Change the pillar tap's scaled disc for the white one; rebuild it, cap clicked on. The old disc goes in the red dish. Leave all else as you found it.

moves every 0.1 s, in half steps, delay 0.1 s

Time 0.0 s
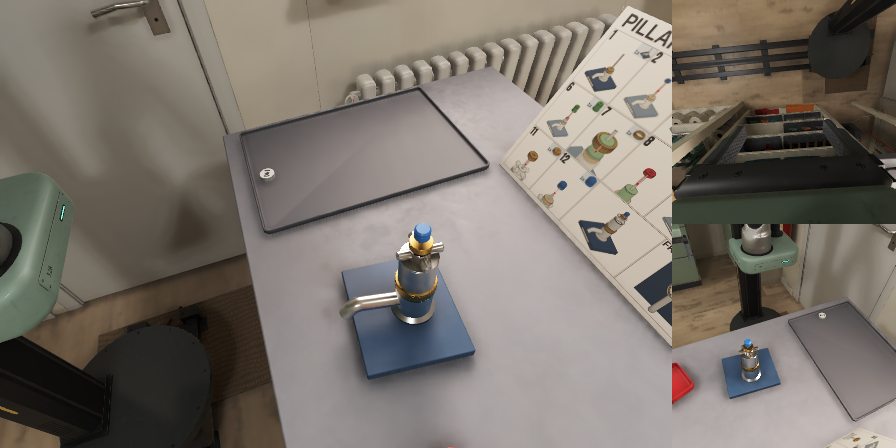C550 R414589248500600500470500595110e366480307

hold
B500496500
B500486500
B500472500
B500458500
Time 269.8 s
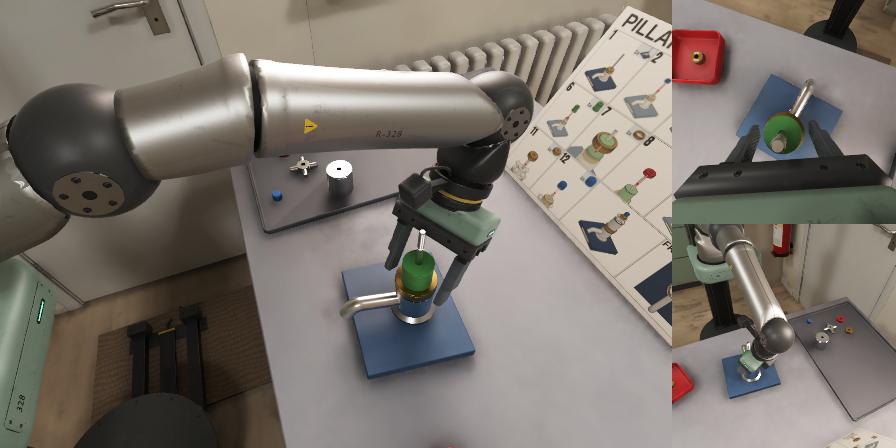C550 R517613313469590469430500571069e450544304

hold
hold
R500488500
R499476502
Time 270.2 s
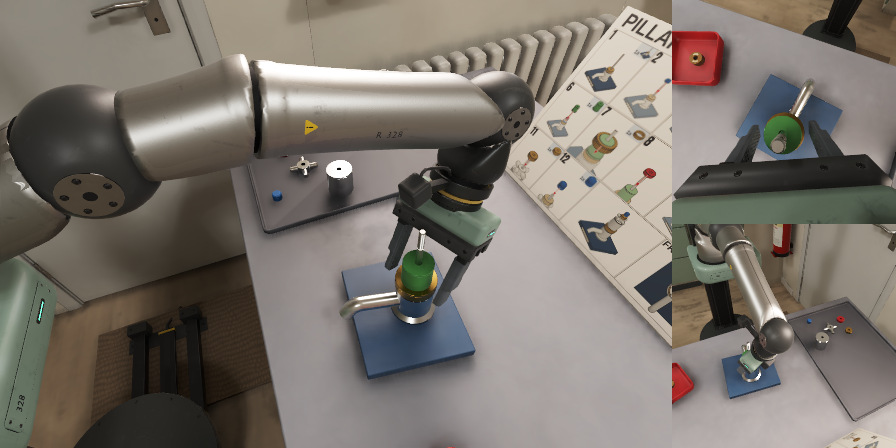C550 R517612313468590470430500572069e450544304

R499456502
R500438500
R500420500
R500412500
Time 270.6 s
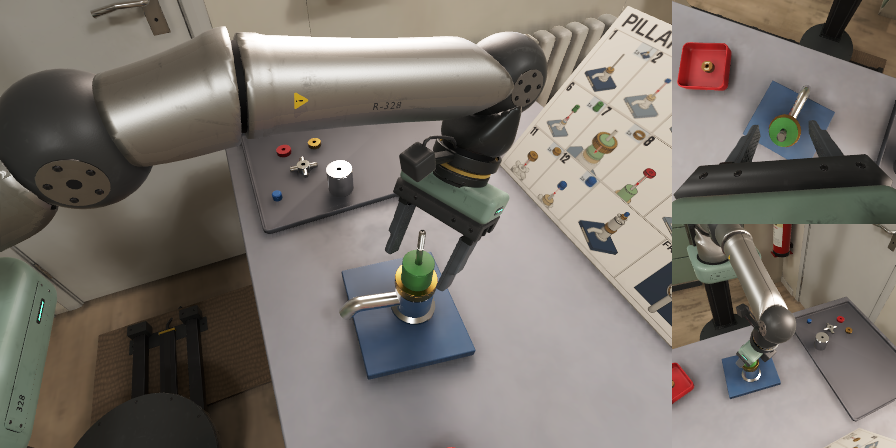C550 R517599313469590470430500572069e449540304

R500412500
R498418499
R494440507500504500500
R490468512500506500500
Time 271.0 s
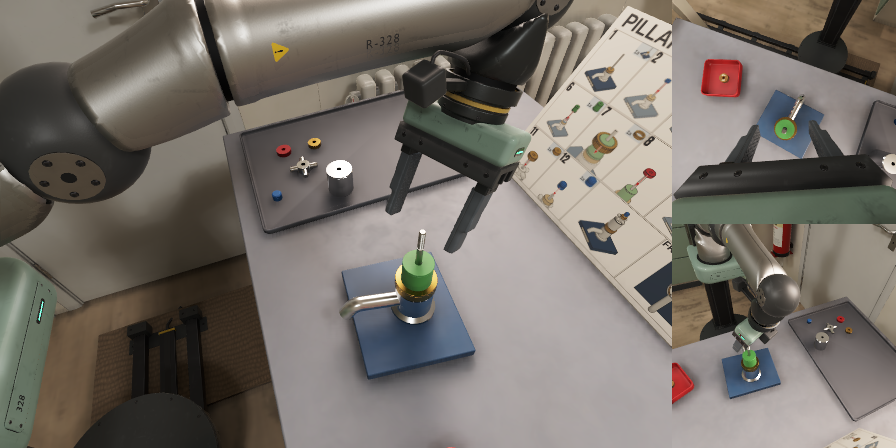C550 R516581314469590470431500573069e449540305

R489480516500508500500e489494518
R489478516501510498500e486486521
R486478527503514497500e483478514
R470494554506530495500e472452517
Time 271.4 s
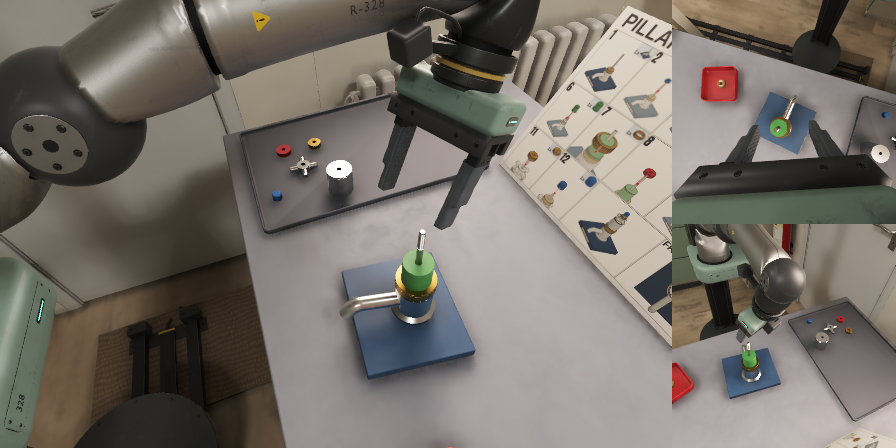C550 R514577318468591474437500578069e447537308

R453512582505546491500e460424524
R447522595505550489500e448422527
R448528593505550489478
R450534592503550488500
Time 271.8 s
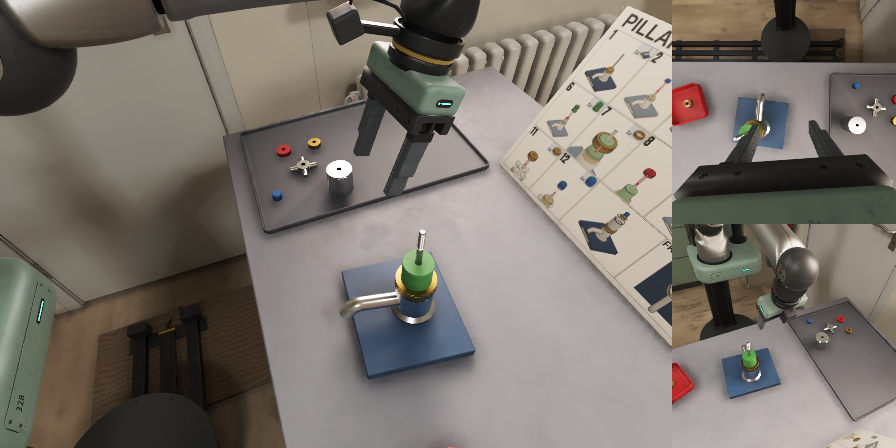C550 R503581337468594489469500595051e436522314

R451534590503550488500
R451536588503550488500
R451536588501550488500
R451536590500550487500
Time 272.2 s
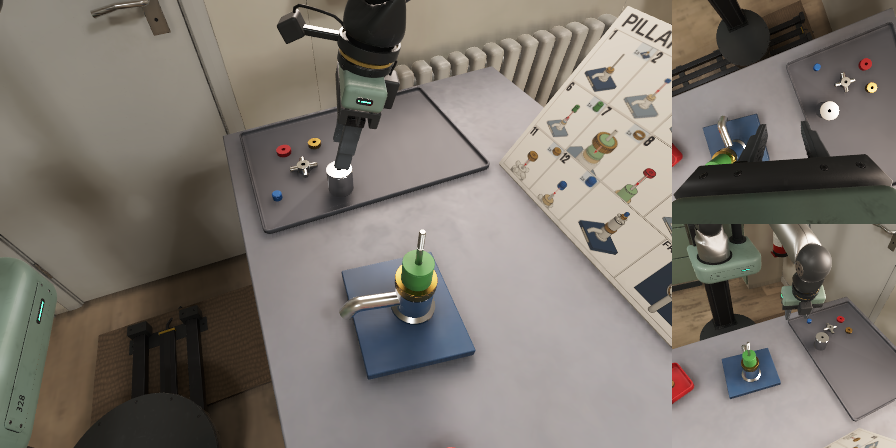C550 R492589357475597501507500600047e426513320

R451536588499550489500
R452538586497550489500
R453538584495548488500
R453538584495548488500
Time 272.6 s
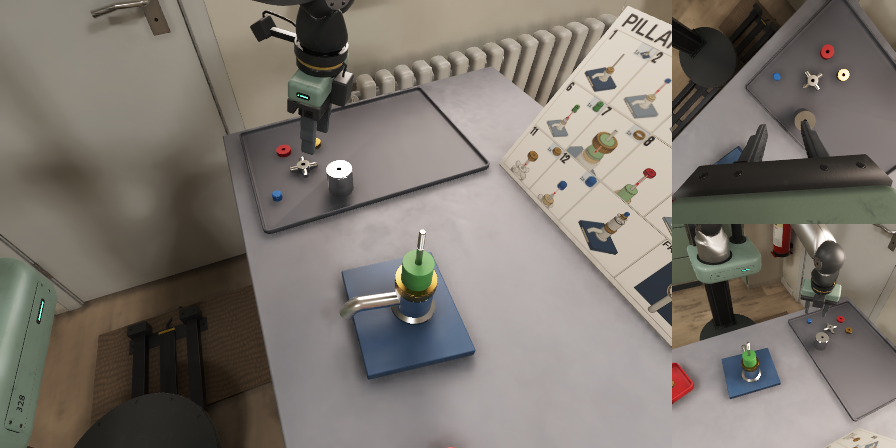C550 R481598376485599507543501590047e416510330

R453538584495550490500
R453538584494550492500
R453538584494548492500
R451538582492548491500
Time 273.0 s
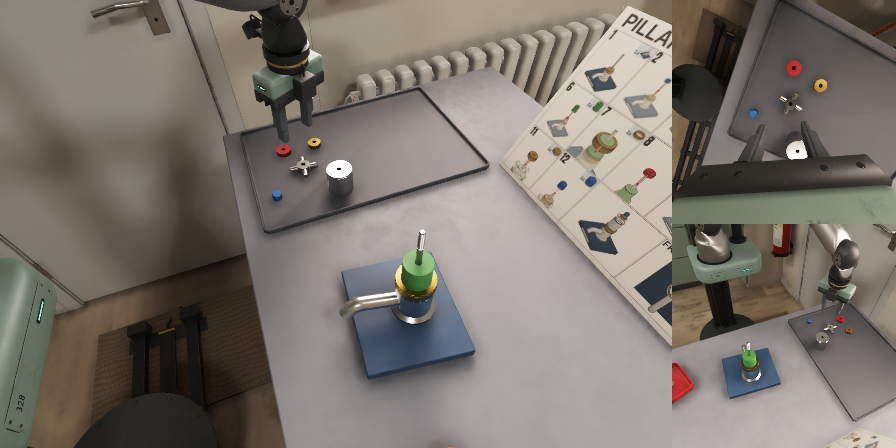C550 R471606395494600506574500568047e407514341

R452542578490548493500
R458550571492542493500
R467556555495534496500e473552550
R481558530497520497500
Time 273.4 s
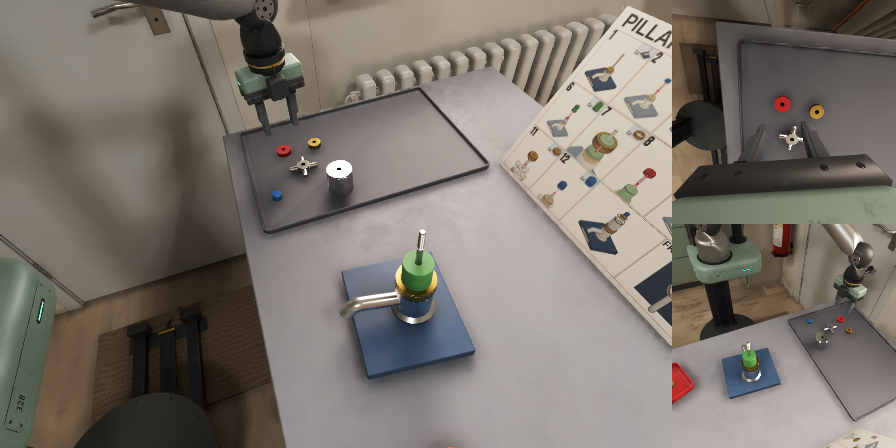C550 R461617410499600501591500541047e399524354

R493552510
R500538500
R500522500
hold
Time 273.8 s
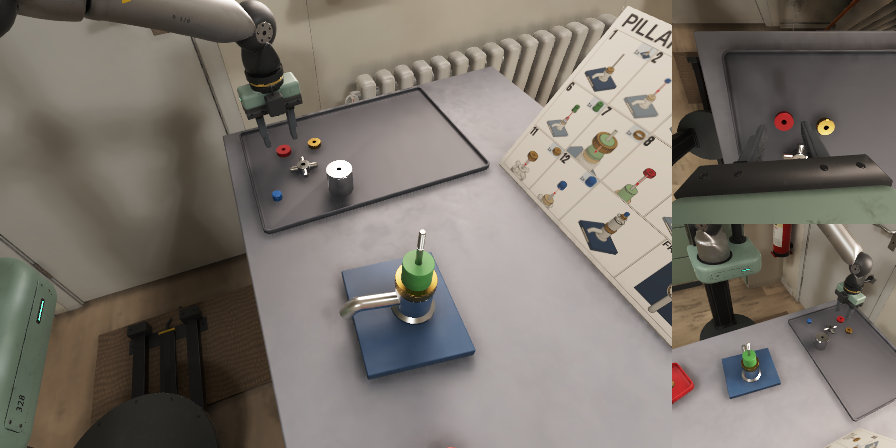C550 R460626411500600500592500538047e399529357

hold
hold
hold
hold
R500510500
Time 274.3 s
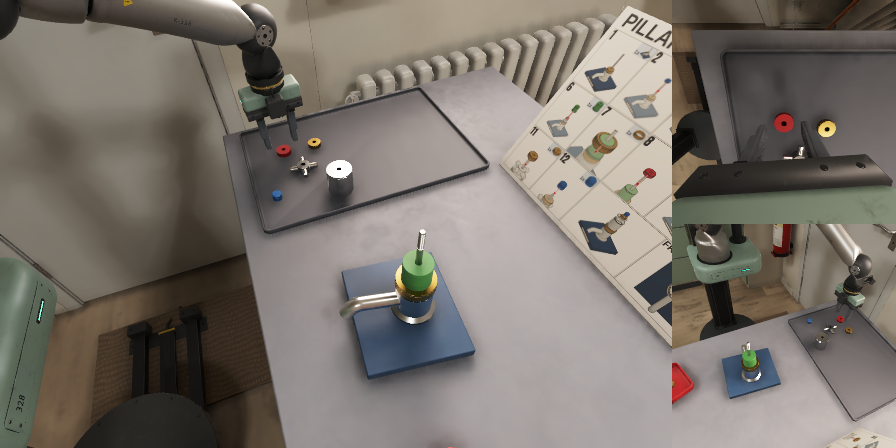C550 R460626411500600500592500539047e399529357

R501520498
R501524498
R500520500
R499516502
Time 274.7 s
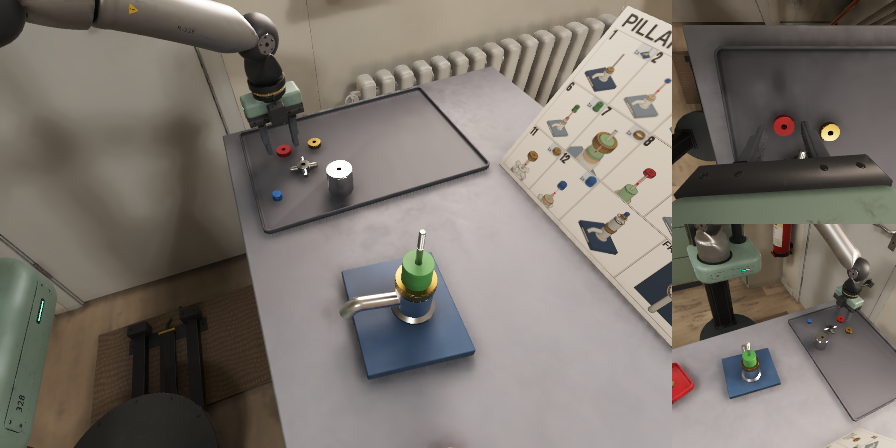C550 R461630411500600500592500539047e400531357

R500512500
R500506500
hold
hold
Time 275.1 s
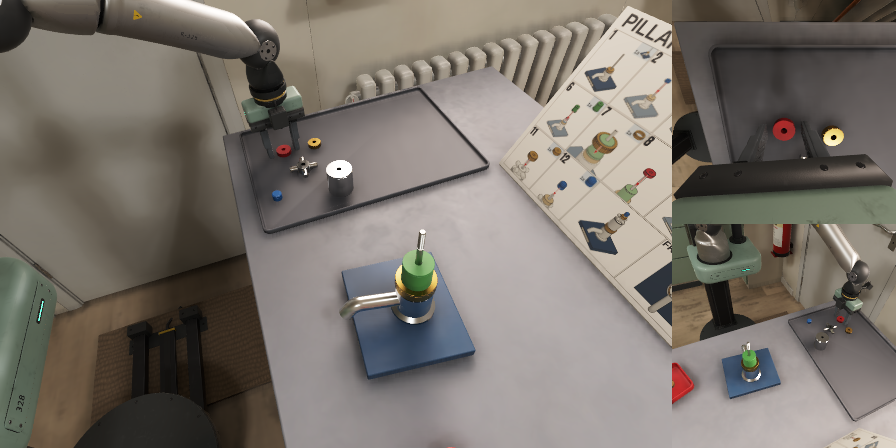C550 R461632411500600500592500539047e400532358

hold
R500500500500500500460
R500500500500500500460
R500500500500500500470
hold
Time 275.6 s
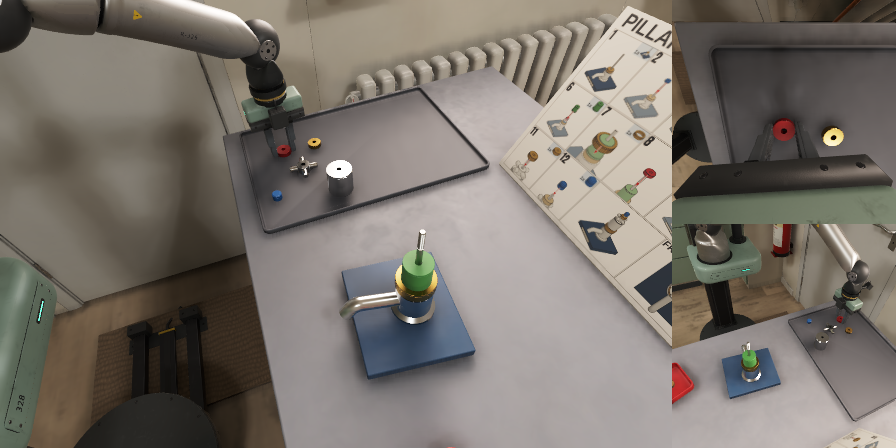C550 R461632411500600500592500539030e400532358

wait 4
R500484500
R500466500
R501436498
R504416493
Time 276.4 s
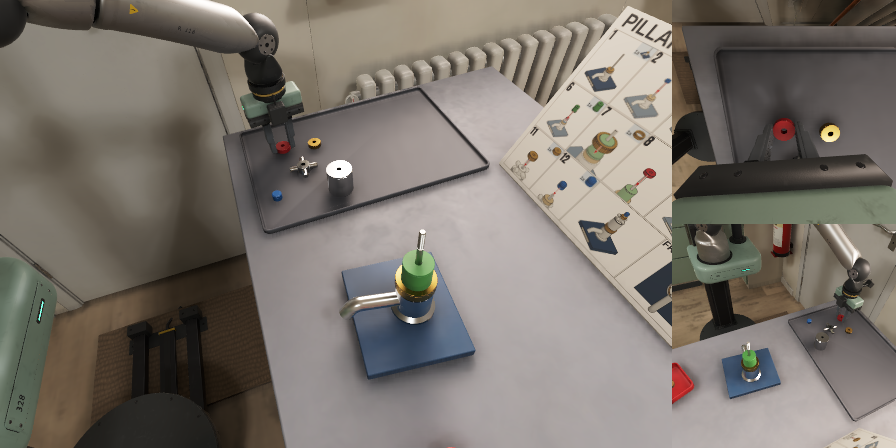C550 R460627411500600500592500539030e399528356

R517416470
R533432443
R545446424
R550456415499500502500
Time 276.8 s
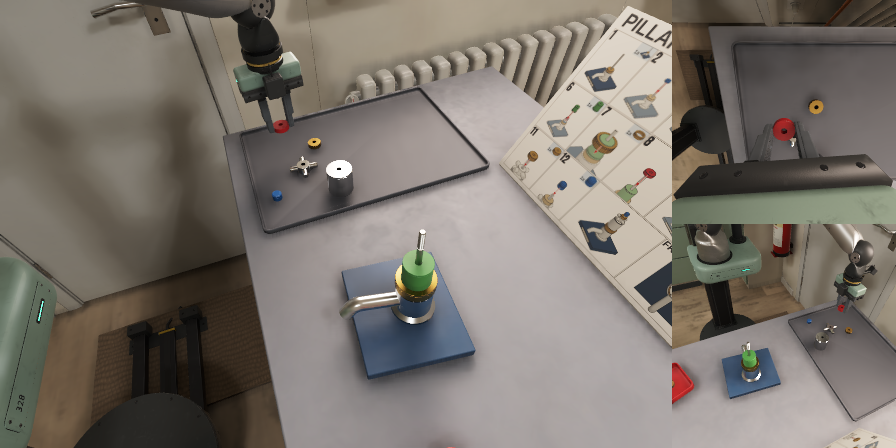C550 R466610402501600500592499539030e400517348

R553460411
R554462409
R551460411
R553460411
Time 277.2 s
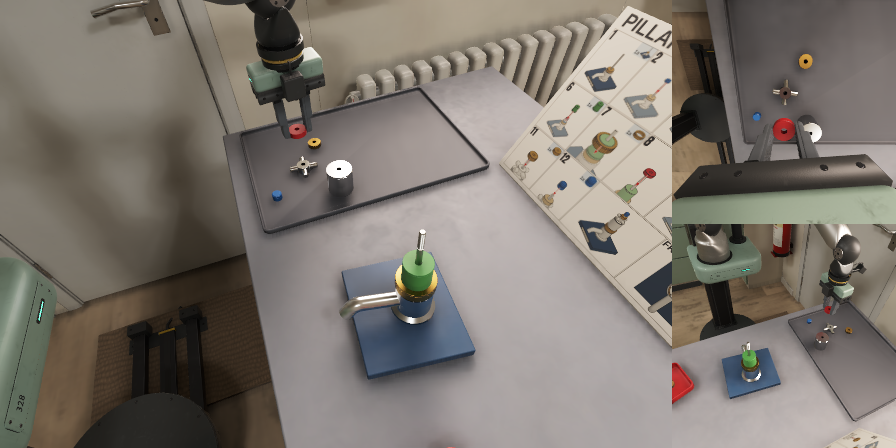C550 R477601383500600500592500539030e405510339

R553462411
R553462411
R553460411
R551460411
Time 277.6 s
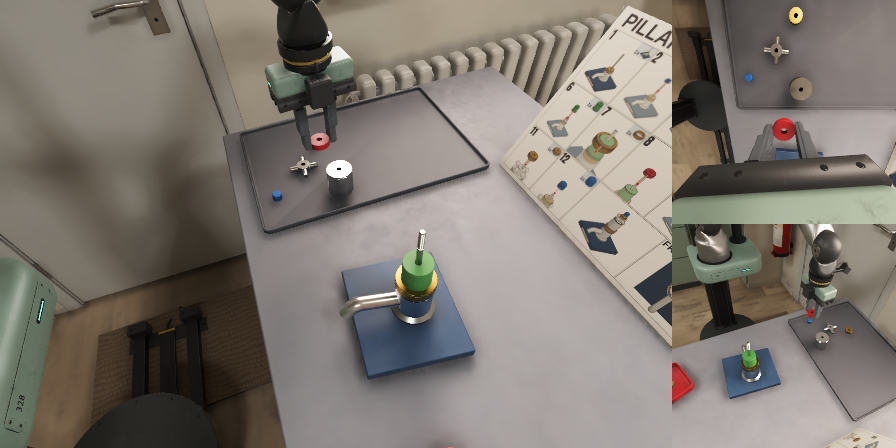C550 R489592363500600500592500539030e410505329

R551462411
R554462409
R554464409e528502469
R554466409
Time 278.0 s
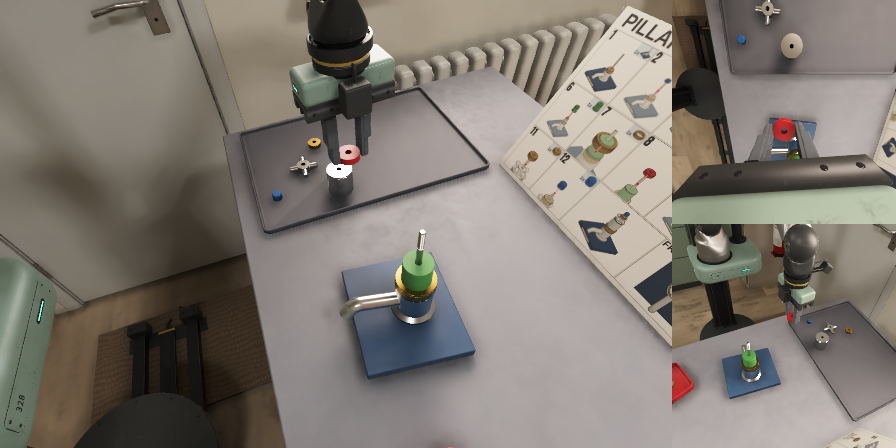C550 R501583343500600500592500539030e416504321

R554470409
R554474409
R549488417
R542506427
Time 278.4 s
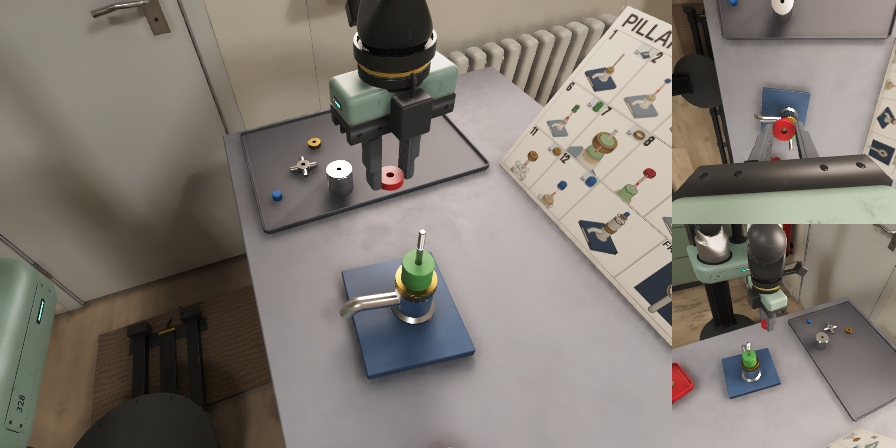C550 R512577323500600500592500539030e424507313

R529526452
R513536477
R504528493
R501514498
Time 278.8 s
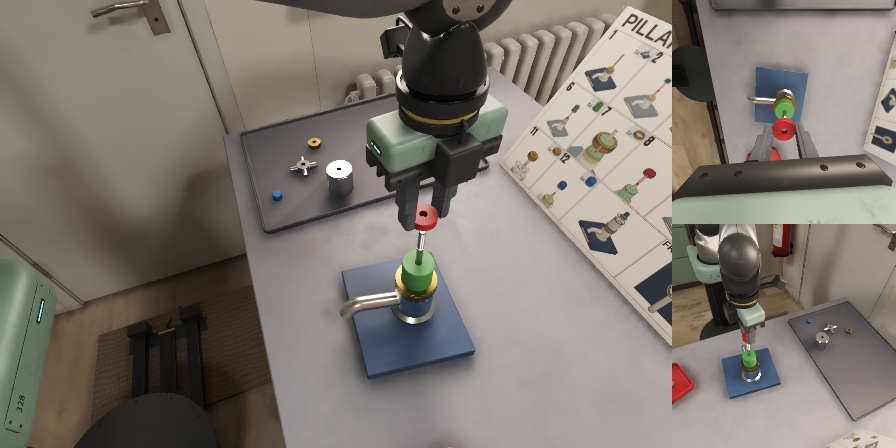C550 R517583314500600500592500539030e428510311

hold
hold
hold
R500508500
